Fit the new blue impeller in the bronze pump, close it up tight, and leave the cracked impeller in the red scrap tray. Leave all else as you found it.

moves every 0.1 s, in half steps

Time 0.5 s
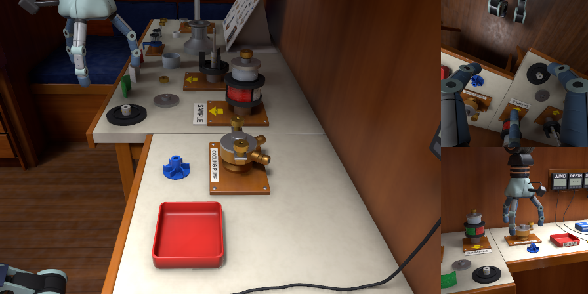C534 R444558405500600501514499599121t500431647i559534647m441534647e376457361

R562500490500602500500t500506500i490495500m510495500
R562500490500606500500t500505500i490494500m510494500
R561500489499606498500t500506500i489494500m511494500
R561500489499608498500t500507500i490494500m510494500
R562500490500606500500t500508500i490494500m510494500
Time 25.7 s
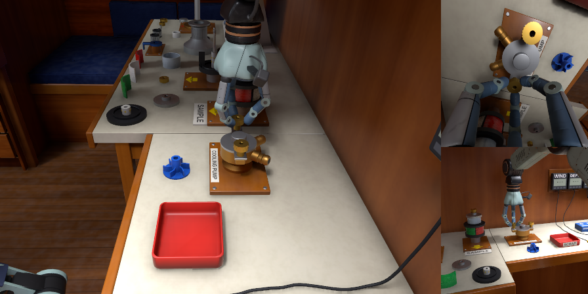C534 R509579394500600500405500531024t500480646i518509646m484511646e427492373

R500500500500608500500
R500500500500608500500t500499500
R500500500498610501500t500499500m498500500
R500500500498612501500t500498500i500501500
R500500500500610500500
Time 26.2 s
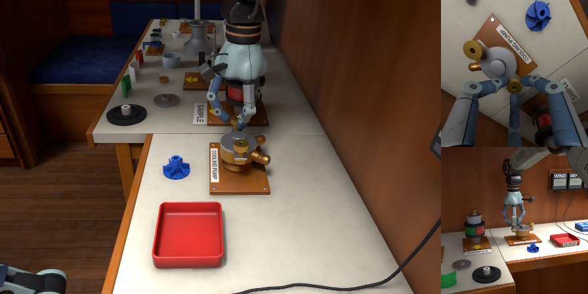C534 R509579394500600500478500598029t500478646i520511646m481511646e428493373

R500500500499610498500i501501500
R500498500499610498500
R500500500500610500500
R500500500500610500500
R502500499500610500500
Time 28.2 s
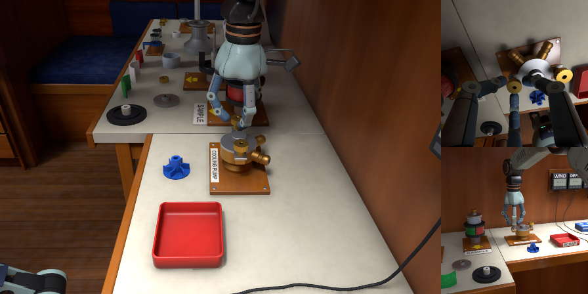C534 R509579394500600500426500432030t500476646i521512646m480511646e428493373

R500500500500562500500
R500500500500520500500
hold
hold
Rt500504500i496498500m503498500
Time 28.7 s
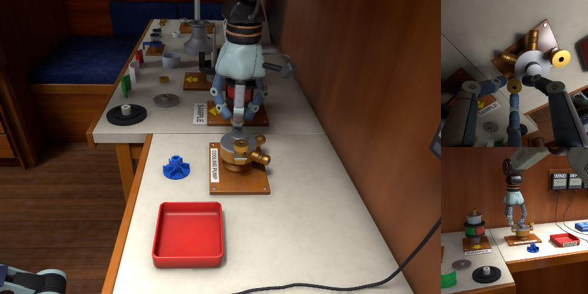C534 R509579394500600500411500455030t500477646i520512646m480511646e428493373

hold
R498500501499498498500t500504500
R498500501499496498500t500504500i496498500m503498500
R500500500500488500500t500499500i496498500m504498500
R500502500500474500500t500499500i501500500m501500501
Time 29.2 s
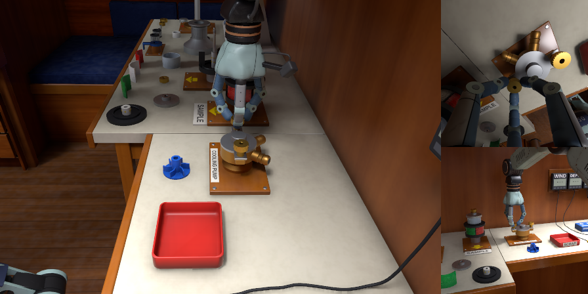C534 R509579394500600500414500449023t500480647i516510647m483509647e427492373

R500502500500442500500t500506498i494496497m505498498
R501500502501410502500t500511496i490493494m510495494
R501500502501394502500t500509497m510495495
R500500500502392499500t500509496i489491494m511495494
R500498500502392499500t500509496i488490493m513494494
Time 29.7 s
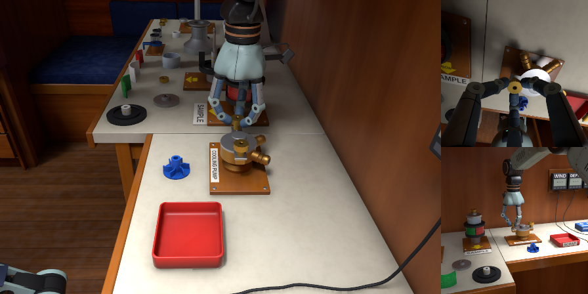C534 R509579394500600500476500403021t500482646i516511646m484508646e427492373

R500498500500394500500t500511495i486489492m514493492
R501500502500392500500t500512494i485488491m516493491
R501498502501392502500
R500498500501392502500
R500498500500394500500
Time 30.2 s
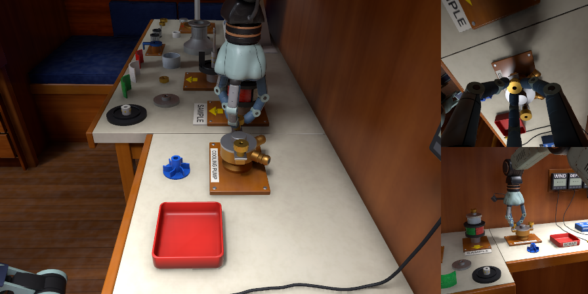C534 R509579394500600500570500429020t500482646i515511646m484508646e428492372

R500498503500392500500
R500498503500392500500
R500498500500392500500
R498498501500392500500
R498498501501394502500
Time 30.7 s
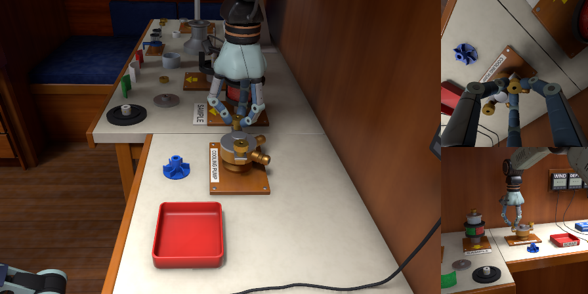C534 R509579394501600500594499533020t500482646i515511646m484508646e427492373

R498498501501394502500
R498498501500392500500
R498498501500392500500
R498498501500392500500i487487492m517494492
R498498501500394500500
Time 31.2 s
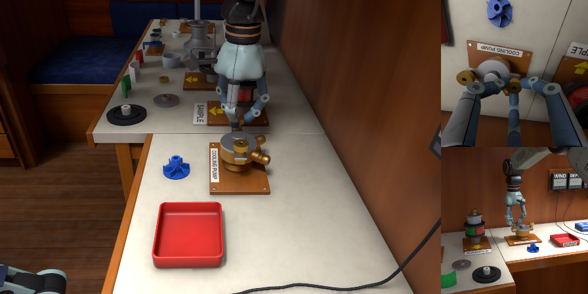C534 R509579394500600500531500595020t500482646i515511646m484508646e427492372

R498498501500392500500
R498498501500392500500
R498498501500392500500
R500498500500392500500
R500498500500392500500
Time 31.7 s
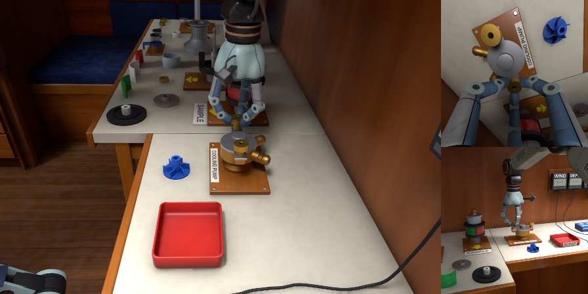C534 R509579394500600500427500568020t500481646i516510646m485509646e427492373

R499498498500392500500
R500498500500394500500
R500498500500400500500
R500498500500436500500
R500498500500478500500t500513494i485488491m514494493
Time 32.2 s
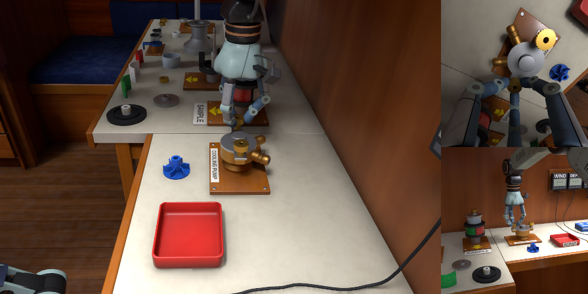C534 R509579394500600500400500496020t500482646i516510646m485509646e427492373

R500498500500496500500t500511495i487490492m512495494
Rt500509496i490491494m510497495
Rt500507497i492493496m507497497
R500498500500502500500t500502499i497498499m503499499
R500498500500510500500t500499500i501500500m499500500
R500498500500548500500t500497500i502501500m498501500
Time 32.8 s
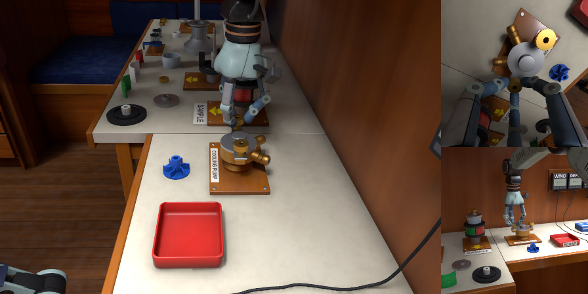C534 R509579394500600500400500499023t500480646i517511647m484509646e427492373

R500500500500588500500t500497500i502501500m498502500
R500500500500606500500
R500500500500608500500i502501500m498501500
R500500500500610500500m498501500
R500500500500608500500t500499500
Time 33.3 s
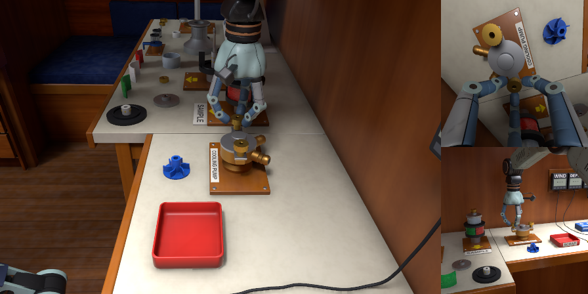C534 R509579394500600500441500581029t500477646i519512647m481511646e427492373

R500500500498608501500
R500500500498612501500m499500500
R500502500499610498500
R500500500499610498500
R500500500500610500500
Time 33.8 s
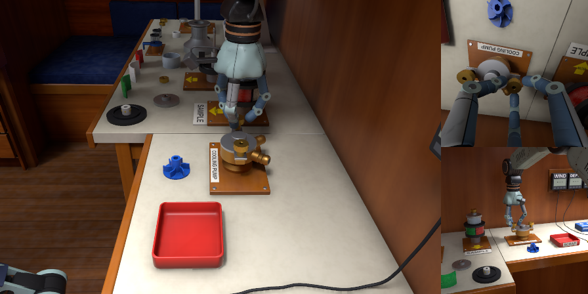C534 R509579394500600500540500592030t500477647i520512647m480511646e427492373

R500500500500610500500
R500500500500608500500
R500500500500600500500
R500500500500564500500
hold
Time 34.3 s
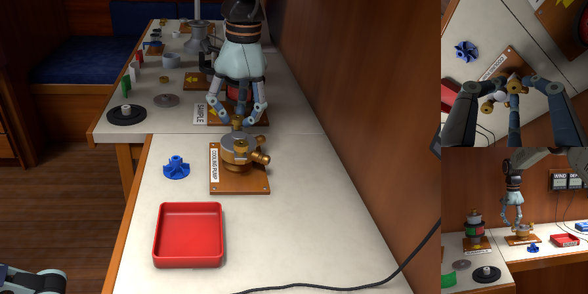C534 R509579394500600500597500526031t500477647i520512647m480511646e428492373

hold
R500500500500500500500
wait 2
Rt500505500i495497500m504498500
R499500498
R499500498500498500500t500505500i495496500m504498500
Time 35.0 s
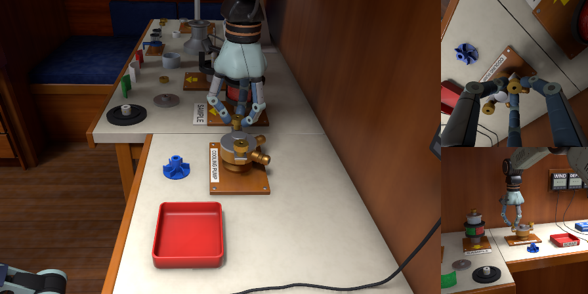C534 R509579394500600500597500525023t500481647i517510647m482510647e427492373

R500500500500494500500t500505500i495496499m502499500
R500502500500488500500t500502499i496497498m503498499
R499502498500476500500t500507496i490494494m510494495
R500502497500442500500t500511494i485490491m516491491
R502500499500410500500t500512494i483489490m517491490
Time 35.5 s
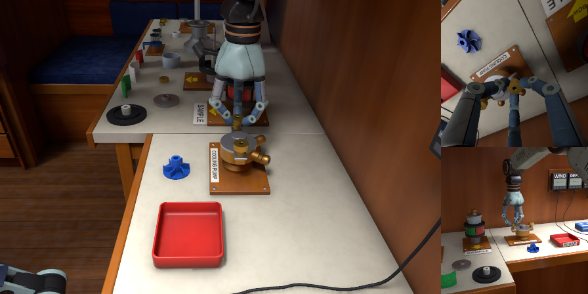C534 R509579394500600500583500556020t500482646i515510647m484509646e427492373

R500500500500398500500m516491491
R500500500500396500500m516492492
R500500500500394500500i484490491
R500498500501392502500
R500498500501392502500
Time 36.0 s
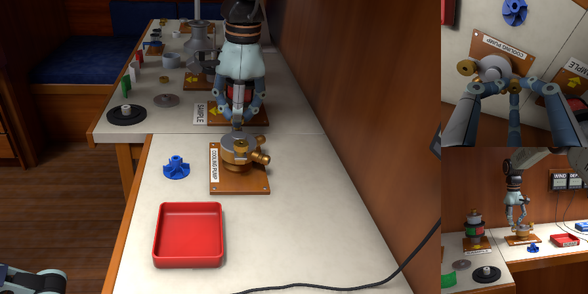C534 R509579394500600500507500600020t500482646i515509646m484509646e427492372

R500498500500394500500
R500496500500394500500
R500496500500392500500
R500496500502394499500
R500494500502394499500
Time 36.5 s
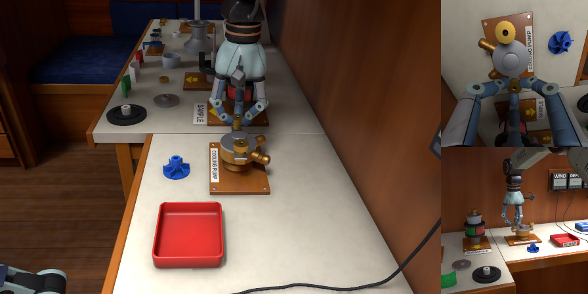C534 R509579393500600500413500550020t500482646i515509647m484509646e427492372

R500494500500396500500
R498494501500402500500
R498494501500438500500
R500496500500478500500
R500500500
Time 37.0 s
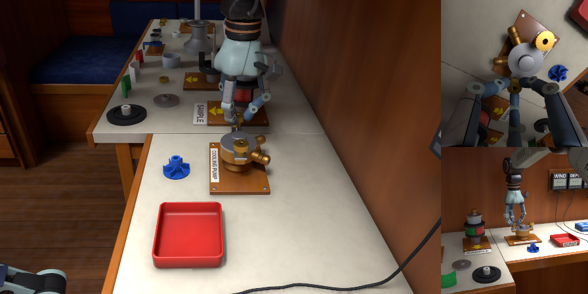C534 R509578394500600500400500495020t500482646i515509647m484509646e427492372

hold
R500498500
R500482500
R496468501500502500500
R484470502500516500500
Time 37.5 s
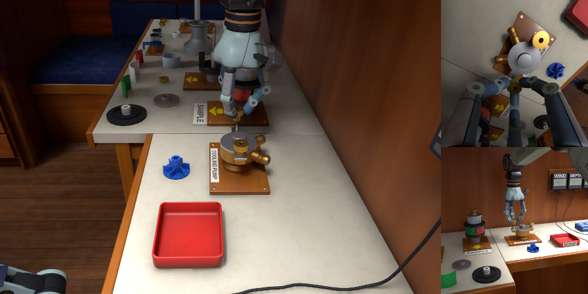C534 R508573394500600500400500498020t500482646i515509647m484509646e426491372

R473478504500532500500
R469488508500558500500
R464498508498584501500
R463506507498594501500
R465510505500598500500
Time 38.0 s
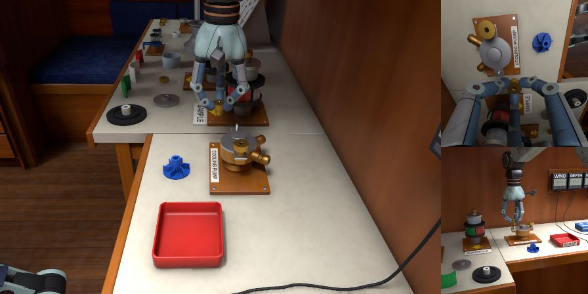C534 R500572395500600500416500554020t500482646i515509647m484509646e420483372

R466514507500602500500
R467518506500602500500
R470520506500602500500
R472524505500600500500
R475526506500600500500
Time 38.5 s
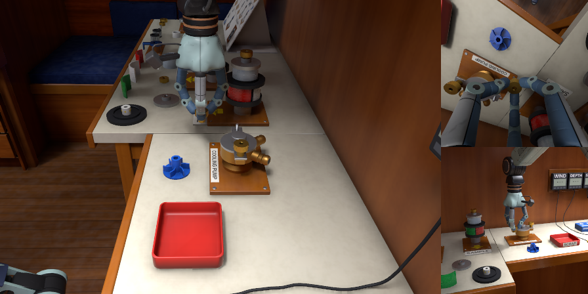C534 R491578397500600500507500600020t500482646i515509647m484509646e415479372

R478530503500602500500
R481532504500600500500
R483534504500602500500
R488534504500594500500
R491536501500582500500
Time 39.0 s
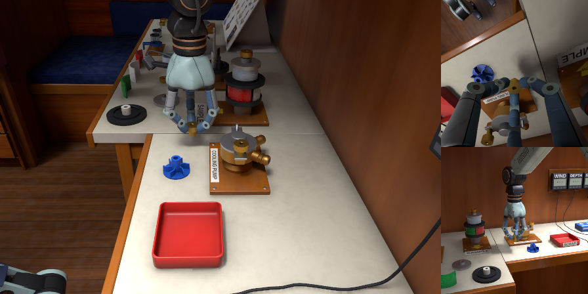C534 R486587398500600500584500555020t500482646i515509647m484509646e415479373

R494538499500560500500
R497536500500534500500
R500530500500516500500
R500524500
R500514500
